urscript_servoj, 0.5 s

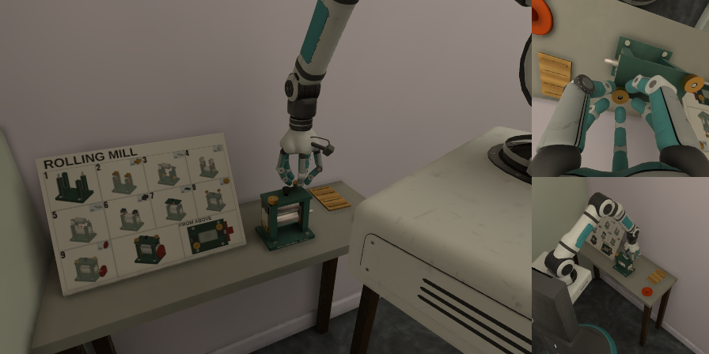R joints 16 50 99 0 32 -52, 581 -153 961, 0 0 -100, 81 58 0, 34, tips 0 -25 147, 24 -8 146, 15 21 147, -15 20 147, -24 -7 146. Torso joints 870. Base. Camera 45 405 1364, 68 -57 -46, -64 -77 0
servoj([0.2873, 0.8669, 1.7194, -0.0007, 0.5528, -0.9102])
rq_move(200)
set_thumb([0.000, -0.025, 0.147])
set_index([0.024, -0.008, 0.146])
set_middle([0.015, 0.021, 0.147])
set_ring([-0.015, 0.020, 0.147])
set_little([-0.024, -0.007, 0.146])
set_torso([0.870])
set_base([0.000, 0.000, 0.0000])

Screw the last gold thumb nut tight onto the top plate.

servoj([0.2869, 0.8676, 1.7171, -0.0004, 0.5562, -1.9593])
rq_move(199)
set_ring([-0.014, 0.020, 0.147])
set_little([-0.025, -0.007, 0.146])
